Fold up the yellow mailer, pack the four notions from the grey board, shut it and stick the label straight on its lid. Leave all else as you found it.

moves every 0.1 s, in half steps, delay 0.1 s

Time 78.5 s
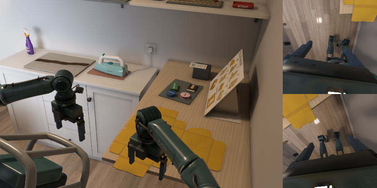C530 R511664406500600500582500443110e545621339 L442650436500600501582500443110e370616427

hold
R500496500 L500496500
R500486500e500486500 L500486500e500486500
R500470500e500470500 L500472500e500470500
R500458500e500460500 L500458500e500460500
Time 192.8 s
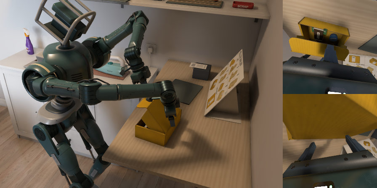C530 R544674501521588543494457590099e458623465 L516659524538591481545500589000e504588606

R496524501 L476546496
R496520501 L485538493
R496514501 L498530489
R495510503 L507524487
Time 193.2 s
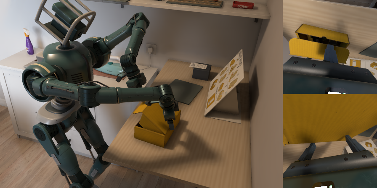C530 R544678501522588542494458591099e458625463 L512667523538591481545500590000e505590602

L513520486
R495508503502500502500 L515520486e501506486
R495512503e500498500 L514522488e503506486
R495512503 L514518490e506510489
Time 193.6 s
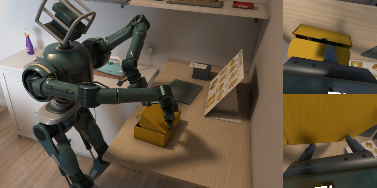C530 R544679501522588542493458591099e458625463 L514672521538591482544500590000e506592598

R495510505 L514514492
R495514505 L511512494
R493516505 L509512498
R493520505 L506512499
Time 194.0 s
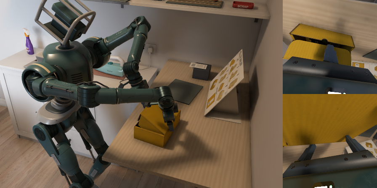C530 R543680501523588543493458590099e457625463 L515675519537591481545500589000e507593597

R495522503 L504510499
R495526503 L504506499
R497526504 L504502499
R497524504
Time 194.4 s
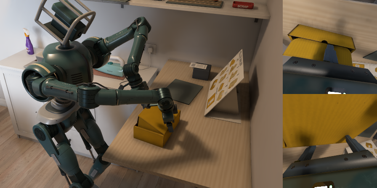C530 R543681501523587543493457590099e457626462 L515677520537591481545500589000e507594596

hold
R496516501
hold
hold
L493478529500502498530
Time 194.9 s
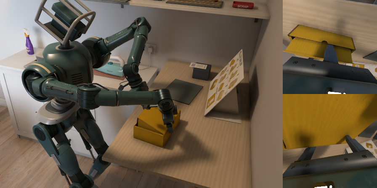C530 R543682501523587544493457590099e457626462 L515677520537591481545500589000e507595596

R498516502 L486460565503506496500
R498520502 L507460583505516493500
R498526502 L537470584510526490500
R498532502 L557474584512528490500e489506604
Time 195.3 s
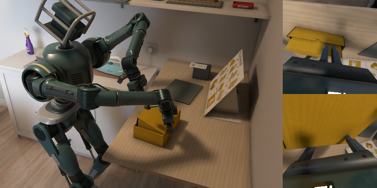C530 R543683501523587544493456590099e457627462 L514671531539590481550497587016e506591608

R498524502 L562476581512528492500e485512601
R498480500 L563480577512530490500e491534600
R498436500495502503460 L563484575512530490500e494550595
R495414505493506503460 L564490573514530488500e494560584
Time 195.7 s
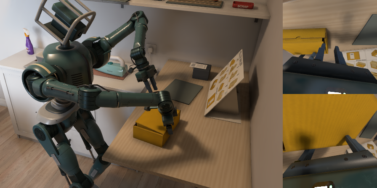C530 R543684501521588544493457590099e457627462 L527666548541589479567486573030e504595631

R487428514491510504460 L565492567514532488500e493558572
R480458519486516510460 L565496563514532488500e486548563
R474480521481522513460 L567496564512532488500e483548558
R471490523479526512460 L565496563512534488500e482550552
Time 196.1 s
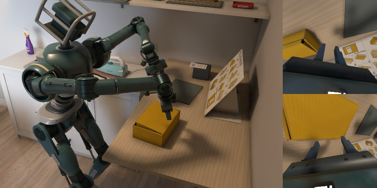C530 R540669503521591536502463593066e456616464 L541664563544587478580473554030e502607648

R469492525479526512467 L565496565514534488500
R463500526479526514500 L565496563514532488500
R456504526479526514500 L565496563512532488500
R448512529479526514500 L565496563512532488500
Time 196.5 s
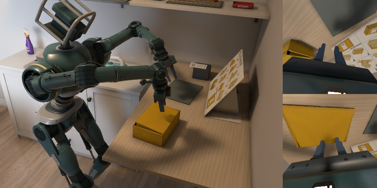C530 R533667509516597517523479595030e455606470 L556663577546586476588462530030e498616658

R444522528479524512500 L567496565512534488500
R451538523484520511500 L565496563514534488500
R462550519488516510500 L565496563514534488500e495506507
R480548510493510505500 L568496560512532488500
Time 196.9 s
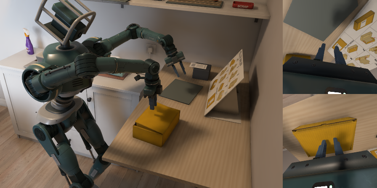C530 R522672515509600501541496591024e455600476 L570662591546584472588453504030e496621662

R493538503 L569498556511532486500
R500534500 L565502545508528479500
R500534498 L563504532503522472500
R500522500 L563508524498518469500
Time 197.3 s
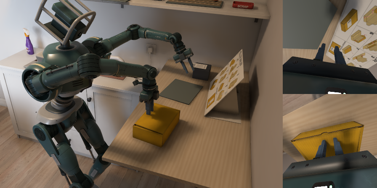C530 R519681516506600497545500589024e457601478 L585662602549581468580444480030e496623662

R500504498 L563510520496518469500
R499470496e491482502 L566512518496520469500
R498432487e478466498 L564510518496520469500
R493420464500502500500 L562508518496518467500
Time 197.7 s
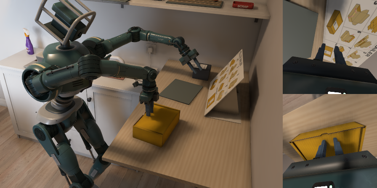C530 R519681516506600497545500589024e456601478 L599664607560568458562427472030e497627661

R483436440500506500500 L558508517496516469500
R478460423500510500500 L539506509498510479500
R476480412500510500500
R475490408500510502500
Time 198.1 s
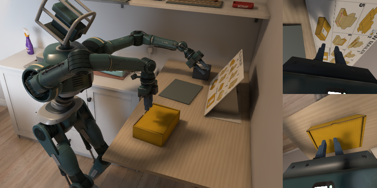C530 R516667504507600497549500587024e448594470 L611666610568553449543415469030e501632658

R473490405500510502500
R475490408500510500500
R475490408500512500500e456496455
R474490410500512500500e458508453
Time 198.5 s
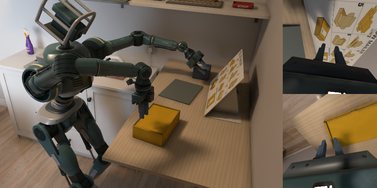C530 R511664484506600496555500584024e438594458 L611665610568553449542415468030e501632658

R475490408500510500500e457520449
R475492408500510500500
R474490410500510500500
R475490416500510502500e464522463 L500500502
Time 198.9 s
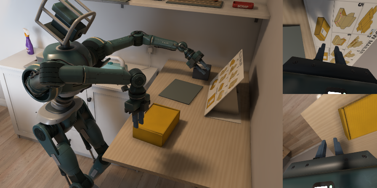C530 R505662464506600496562499579024e429596448 L611665610568553449542415468030e501632658

R479492427500508502500e471526468
R487496449498506500500
R493498472498504500500
R498498489
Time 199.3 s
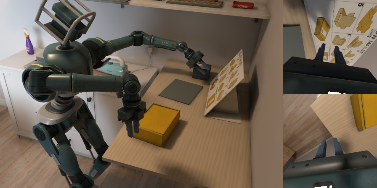C530 R500661448505600496566500575024e422601442 L610665610568553449542415468030e501632658

hold
hold
hold
B500501505
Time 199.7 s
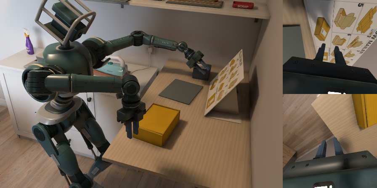C530 R500660447505600495567500574024e422601442 L611665610568553449542415468030e501632658

B500504518
B499509536
B498513551
B498515559
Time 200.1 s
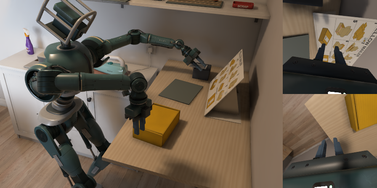C530 R509661456506600496561500579024e429601444 L607665627572553454544415471030e496632665

B498515560
B498514554
B499511541
R498500498 B499506524
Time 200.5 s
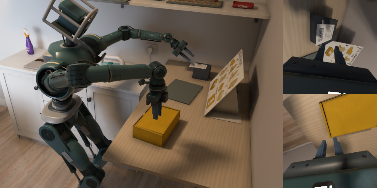C530 R527660482506600496547500588024e451601457 L595665667578552467548415480030e479632685

hold
hold
hold
hold
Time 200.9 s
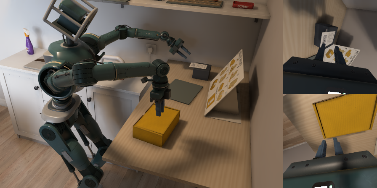C530 R529660485506600497545500589024e455601460 L592665672579553469549415481030e474632690

hold
hold
hold
L495522495494500487500
L494544489491500474500
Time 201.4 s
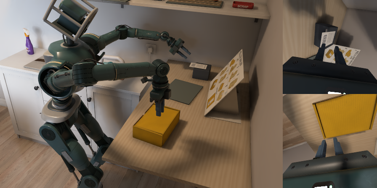C530 R529660486506600497545500589024e455601460 L592665673579553469549415481030e474632690

L507554487491498474500
L526546482493498480500
L534534482496500489500
L533522486
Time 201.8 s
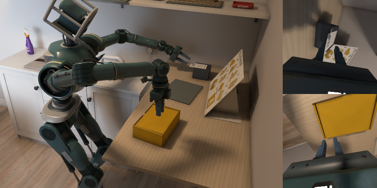C530 R529660486506600497545500589024e455601460 L594675669587536467534407487030e473641690

L522510492
hold
hold
L500498500500500500470
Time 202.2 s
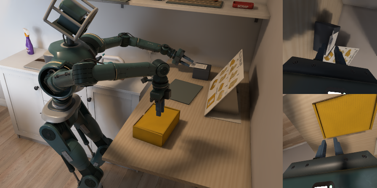C530 R529660486506600497545500589024e455601460 L599678667588534466532406488030e477644687

hold
hold
hold
hold
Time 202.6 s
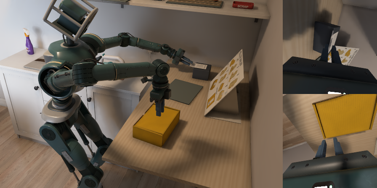C530 R529660486506600497545500589024e455601460 L599678667588534466532406488007e477644687

L498506500
L498506500
L496490501501500504500
L494468501502500509500
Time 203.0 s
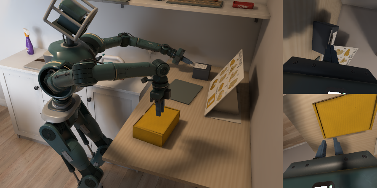C530 R529660486506600497545500589024e455601460 L599676667588533466531406488000e477644687

L490436500504500513500
L487418495506500513500
L477434469506500513500e487436506
L469458439506502513500
